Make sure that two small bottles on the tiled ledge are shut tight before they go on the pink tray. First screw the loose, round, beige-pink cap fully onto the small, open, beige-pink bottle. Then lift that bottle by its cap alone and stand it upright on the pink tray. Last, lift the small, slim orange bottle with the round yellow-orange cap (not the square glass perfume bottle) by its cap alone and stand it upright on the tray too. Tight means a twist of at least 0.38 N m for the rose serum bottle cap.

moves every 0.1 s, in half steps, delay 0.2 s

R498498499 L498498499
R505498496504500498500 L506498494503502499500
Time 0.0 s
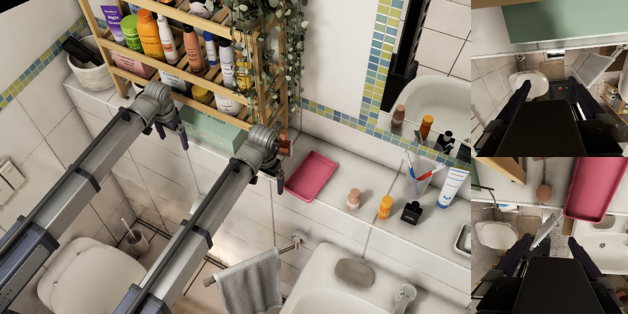C556 R493831441500600500585500447080e479768420 L421831486500600500585500447080e407768465

R514496493508502496495 L517496489505502496496
R532496485515506491500 L536496481513506492500
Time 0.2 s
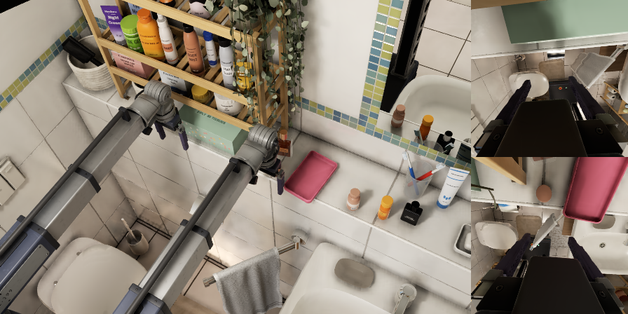C556 R493831441500600500585500447080e479768420 L421831486500600500584500446080e408768465

R548492479523508484491 L555494471519508486496
R561486473530510479500 L572490463525512483500
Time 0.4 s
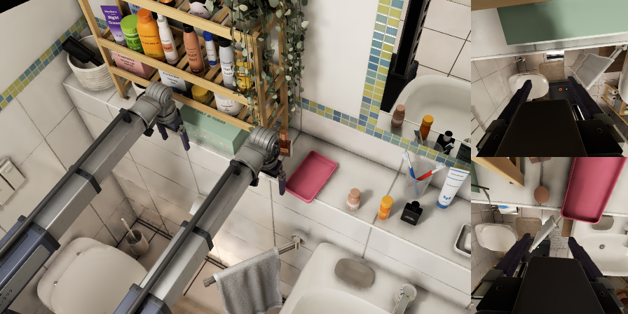C556 R496831440503600505584500445080e480768416 L424831485502600503584500445076e409768462

R567480470533510476492 L579484461527512482497
R570474470533510476500 L582482463528512480500
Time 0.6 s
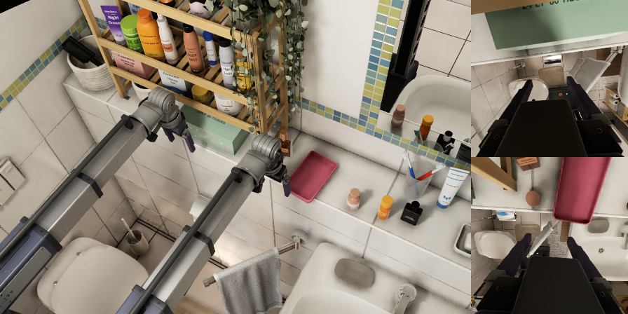C556 R501830438510599514582500443071e481768408 L431831482508599511582500442072e411768454

R572468471534510474496 L582478463527512477496
R572462471534512474500 L582474463527512477500
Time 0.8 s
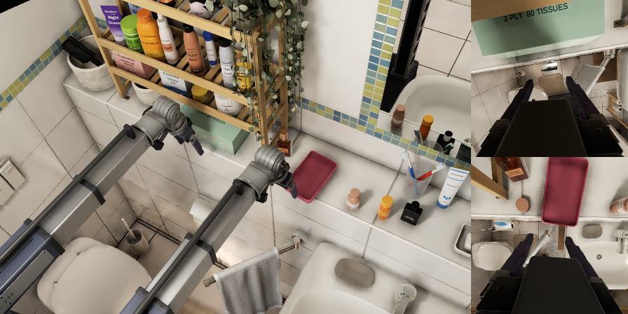C556 R508828435518595524580500440068e482768400 L439829478515597520579500439069e414768446

R571456472532512473496 L581470460524514478497
R572450471530512472500 L581466460524514478500
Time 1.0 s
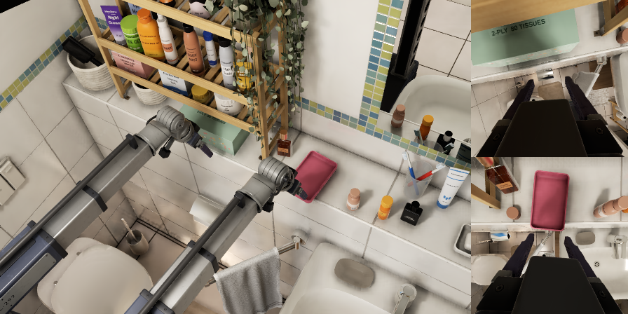C556 R516825432527590534578500437064e483768392 L447827475523593528577500436065e416768438

R570446470530510472496 L580462462524512478497
R570440470530510472500 L583458461525512476500
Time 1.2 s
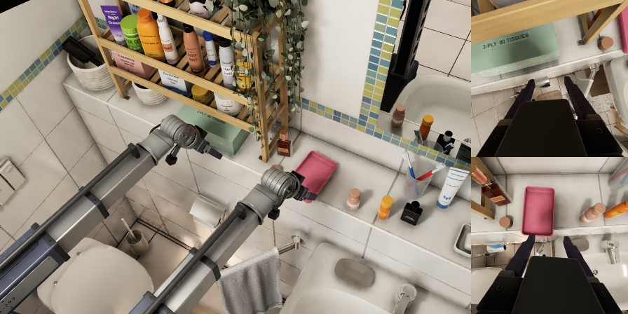C556 R523821430537583542575500434060e483768385 L455824471531589534573500432062e418768432

R570434470531510470497 L583454461524514475496
R569432471529510471500 L581450460524514475500
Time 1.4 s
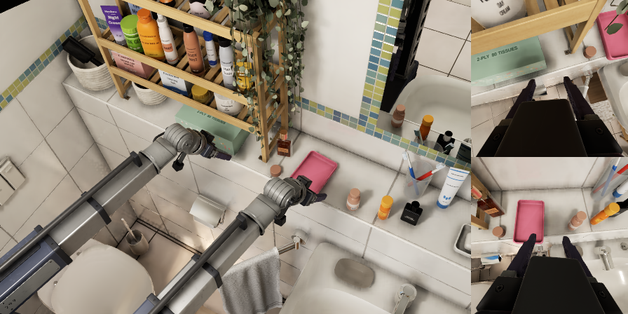C556 R530815427545575549573500432056e484768378 L464820467539583540571500429059e421768425

R566430472526510472500 L580448462522512474497
R556438477523510477500 L581446460522512474500
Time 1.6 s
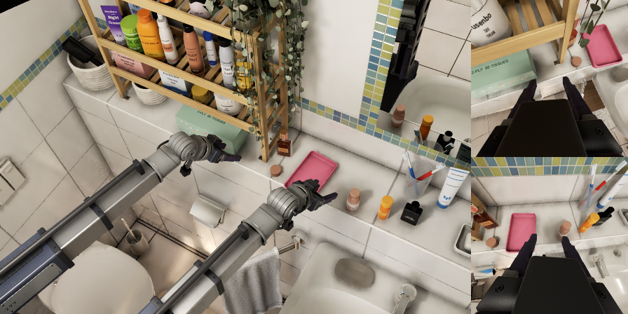C556 R538808423556562555570500429053e485768373 L474815462550574545566500425052e423768419

R538454482517508482500 L576446464519512474500
R521470490509504489500 L564452468517510478500
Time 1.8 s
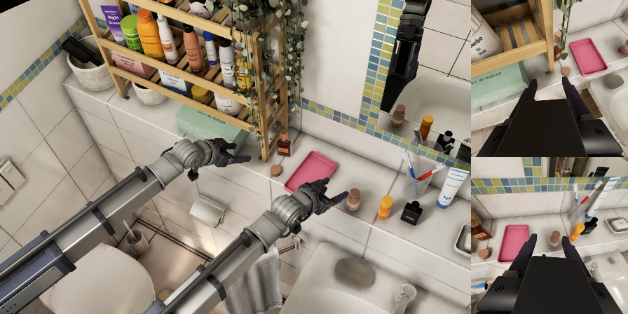C556 R543803422561555557568500427053e486768369 L480811460556568547564500424052e425768414

L544462476513508484500
L523476487507504490500
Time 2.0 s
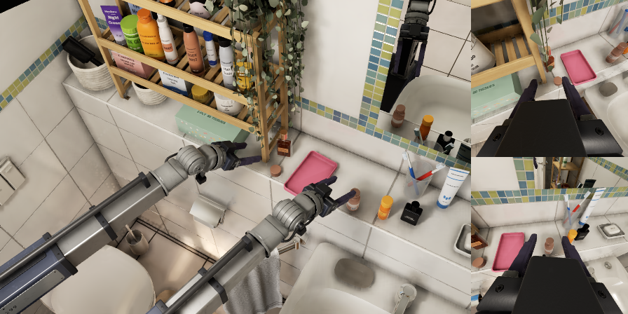C556 R546800420564551558567500426053e487768367 L487807456563561549562500421052e428768410

hold
hold
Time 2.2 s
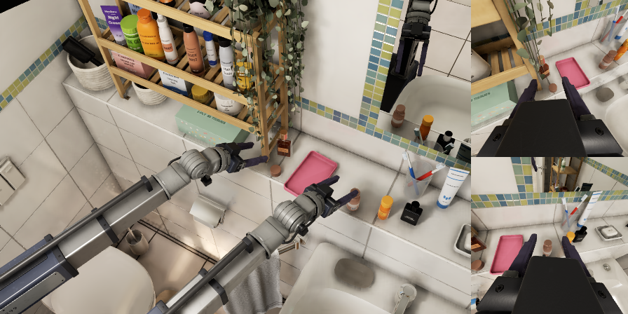C556 R546800420564550558567500426053e487768367 L490804455566557550560500420052e428768409

hold
hold
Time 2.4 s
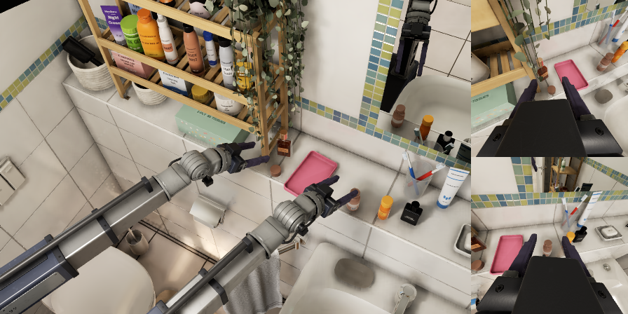C556 R546800420564550558567500426053e487768367 L490804455566556550560500420052e429768409

hold
hold
R496496499
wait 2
R498496499500500500500
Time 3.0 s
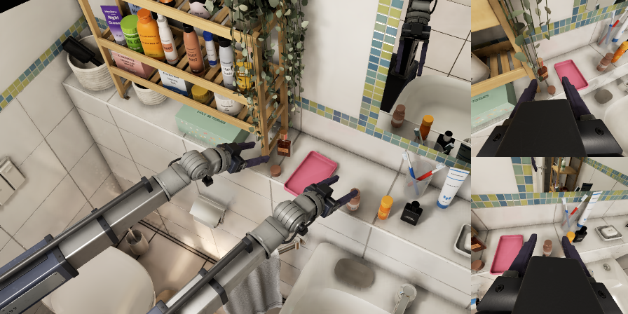C556 R545800420564550558567500426053e486768367 L490804455566556550560500420052e428768409

hold
R498498499 L497498501
R498504499e499508502 L497504501e499508502
R498518499e499520502 L497518501e500520500
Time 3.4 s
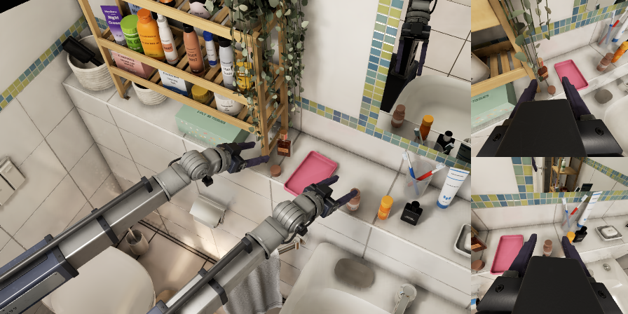C556 R545800420564550558567500426053e486768367 L490804455566556549560500420052e428768409

R497534501e499536502 L498534499e500536500
R499548502e501546503 L498548499e502546501
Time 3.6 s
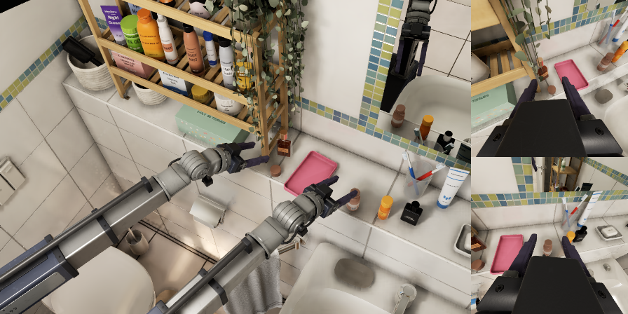C556 R545801420564550558567500426053e487770367 L490805455566557549560500420052e428770409

R499558502e502550504 L498558499e503550502
R498560499e503550502 L498560499e505550503
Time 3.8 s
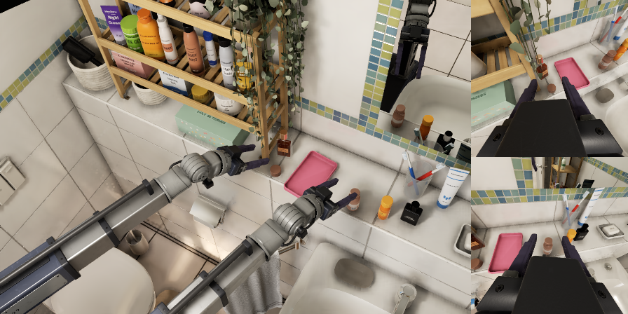C556 R545806420564550558567500426053e487774367 L490810455566557549560500420052e428774409

R498556499e502550501 L498558499e503550502
R498552499e500550500 L498552499e502550501
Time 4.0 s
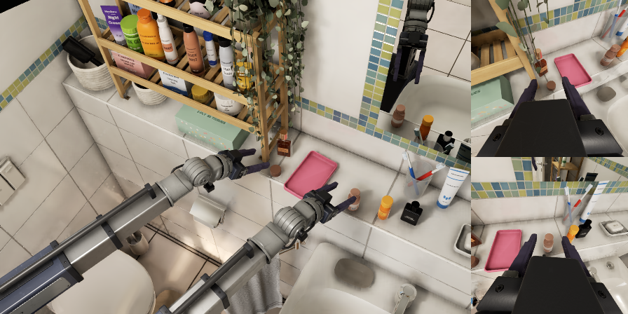C556 R546812420564551558567500426053e487779368 L490816455565558549560500420052e429779409

R498550499e500548500 L498552499e500548500
R498552499e500550500 L498552499e500550500
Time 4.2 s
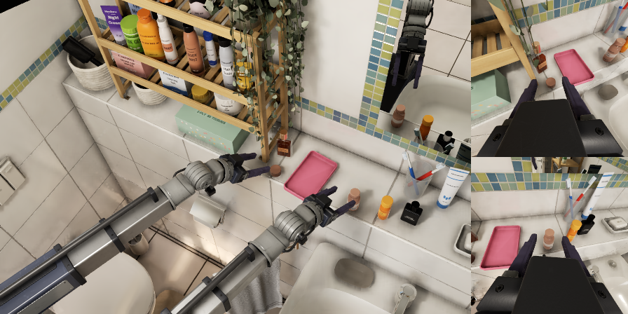C556 R546817420564551557567500426053e487784368 L490821455565558549560500420052e429784409

R498552499e500550500 L497552501e500550500
R497552501e499548502 L497552501e499548502
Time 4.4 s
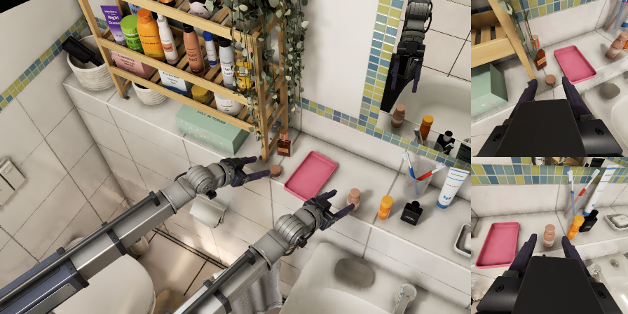C556 R546823420564551558567500426053e487789368 L490827455565558549560500420052e429789409

R497552501e499550502 L497552501e499550502
R497548501e499550502 L498550499e500550500
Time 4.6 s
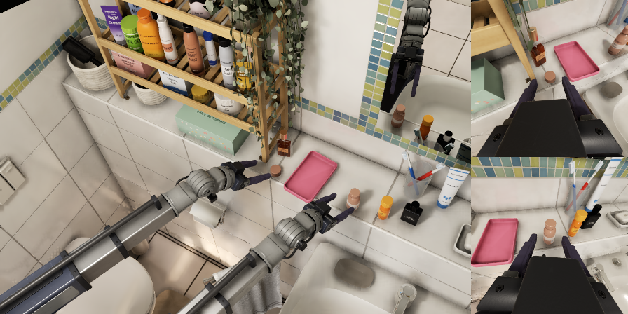C556 R545828420564551557567500426053e487794368 L490832455565558549560500420052e429794409

R498540499e497548498 L498542499e497548498
R498528499e497536498 L498528499e497536498
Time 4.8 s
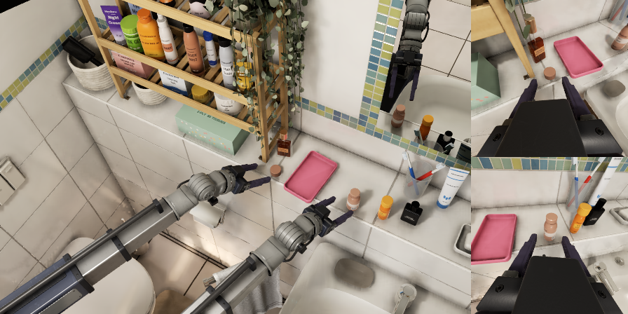C556 R545833420564551558567500426053e487799368 L490837455565557549560500420052e429799409

hold
hold
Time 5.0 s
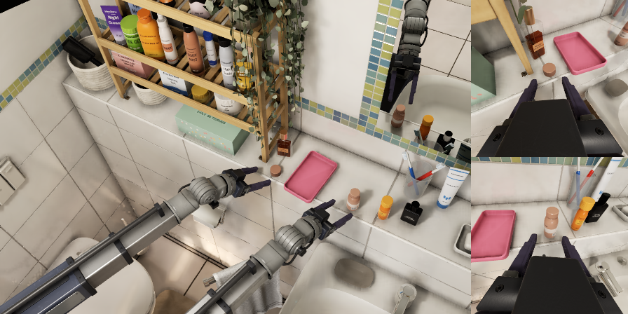C556 R545835420564550558567500426053e487804367 L490839455566557549560500420052e428804409

hold
hold
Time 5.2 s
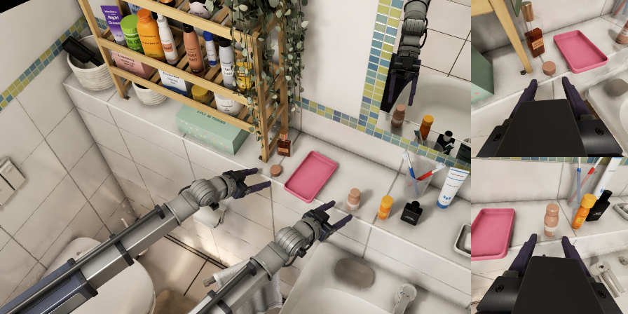C556 R546835420564550558567500426053e487804367 L490839455566556549560500420052e428804409

R500498500 L500498500
R507500507 L507502507
R518502517499500502500 L517504514498502503500
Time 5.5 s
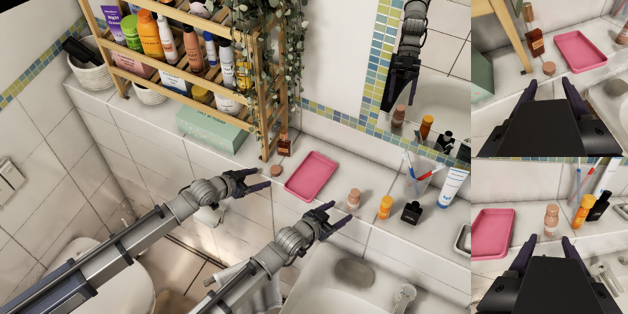C556 R546835420564550558567500426053e487804367 L490839455566557549560500420052e428804409

R533506529498500503500 L533510526497502505500
R542508537495500504500 L545514534495500508500
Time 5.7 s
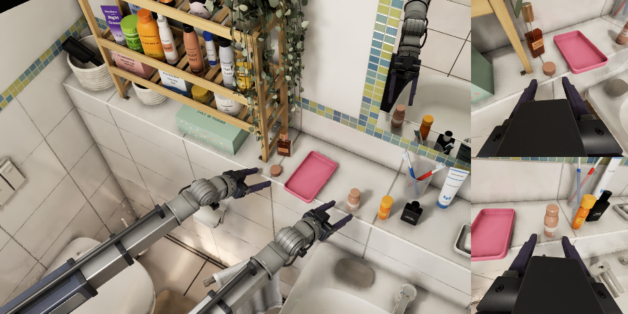C556 R546835421564550558567500426053e488804369 L491840455566557549560500420052e430804410

R542512537494500506500 L545518534495500508500
R535514530494500506500 L537516527495500508500
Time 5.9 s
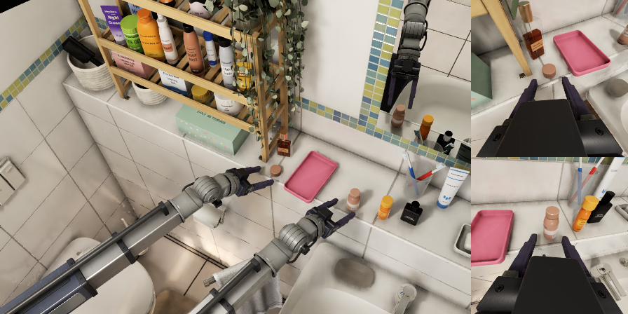C556 R550836424563552557567500426053e493804373 L494841458565559548559500420052e435804414

R523510520497500505500 L524510518
R511504512498500503500 L512506510498500503500
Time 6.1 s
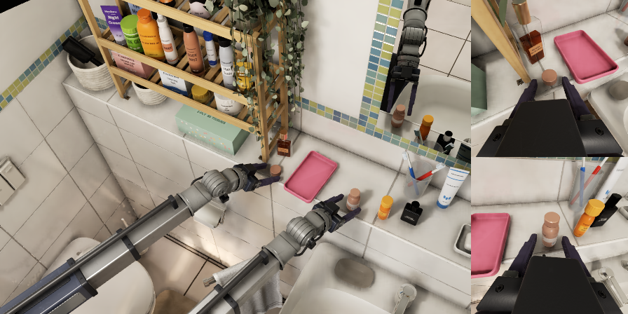C556 R554838428562554556567500426053e498804377 L499843461563562547560500420052e440804418

R502502504
R499498502
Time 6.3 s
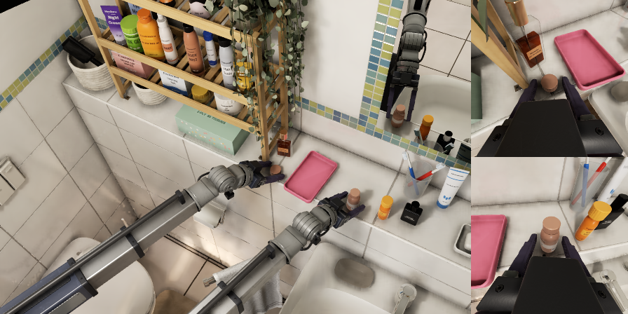C556 R557839430562556556567500426053e500804378 L501844463562564546560500420052e443804420

hold
hold
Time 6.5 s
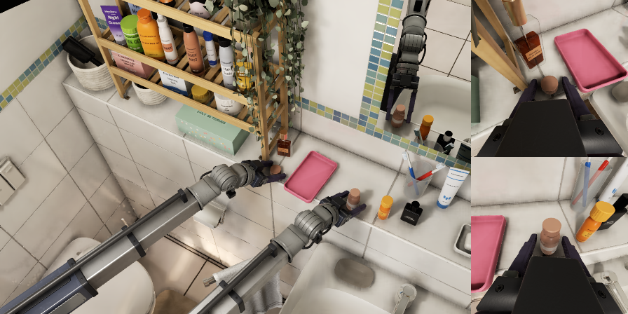C556 R557840430561556556567500426053e500804379 L502844464562564546560500420052e443804420

hold
hold
hold
R498496499 L500496500
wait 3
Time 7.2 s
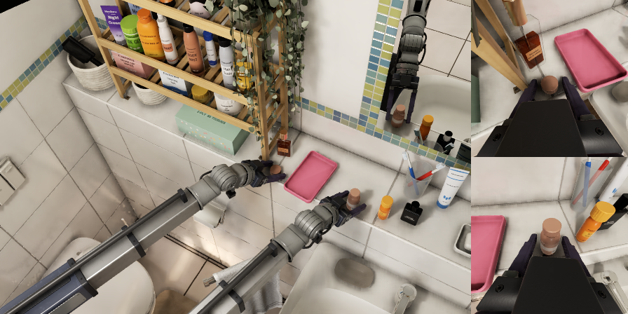C556 R557839430561556556567500426053e500804379 L502844464562564546560500420052e443804420

R498496499500500500465 L497496498500500500466
hold
L498498499
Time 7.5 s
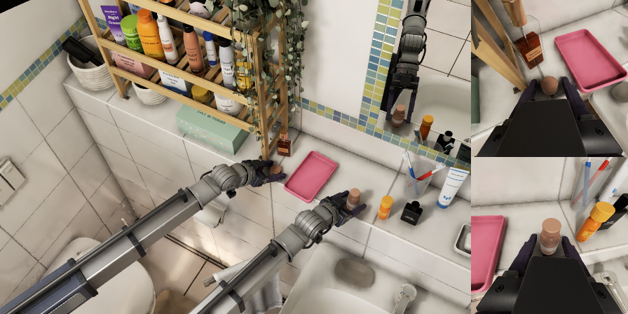C556 R557839430561556556567500426053e500804379 L502844464562564546560500420052e443804420

hold
hold
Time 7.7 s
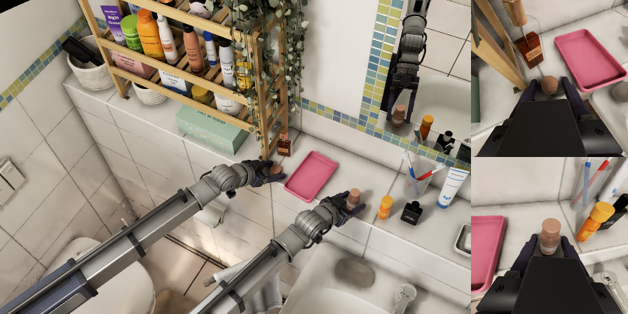C556 R557839430561556556567500426040e500804379 L502844463562564546560500420046e443804420

hold
hold
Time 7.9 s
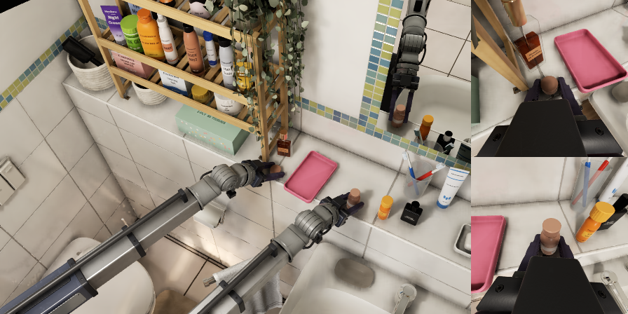C556 R557839430561556556567500426033e500804379 L502844464562564546560500420034e443804420

hold
R495490497502500497500 L495490497502500497500
R488482492504500493500 L488484492504500493500
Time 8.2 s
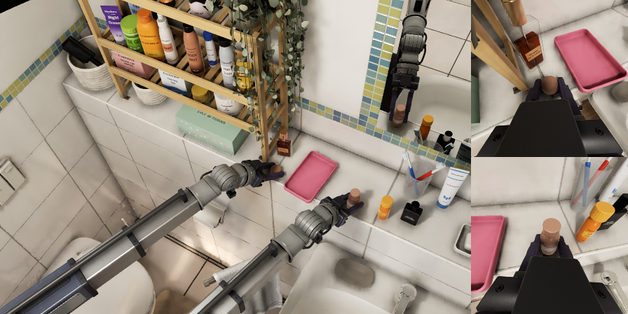C556 R557839430561556556567500426033e500804379 L502844464562564546560500420034e443804420

R474472481508494491500 L473474480507506490500
R459466468509488489500 L457468467509512487500
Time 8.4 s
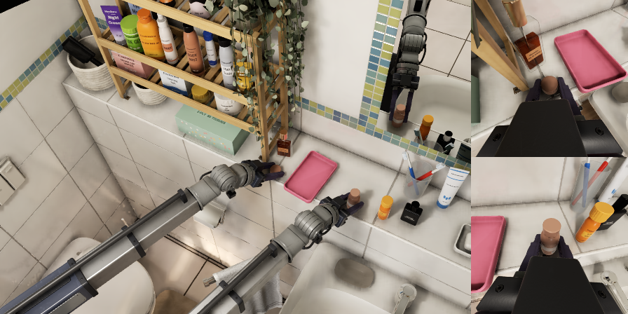C556 R557838430562554556567500426033e499804378 L501843463563562547560500420034e442804419

R440470453508482488500 L443466453507520486500
R423478447504476491500 L442470443504524486500
